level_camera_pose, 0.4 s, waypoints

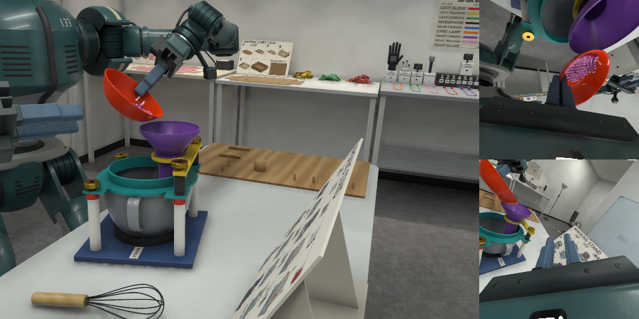R -216 132 579, 79 1 61, 44 -71 -55, 20. L -193 143 917, -58 68 -44, 25 -37 -90, 3. Base. Camera 439, 1 29 96, 100 -4 0
R446533395579501561544429445020 L452536479442568456525463410003 B500500500

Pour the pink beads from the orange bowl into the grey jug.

R446533395579500561543429444020 L454535479430556456532470410000
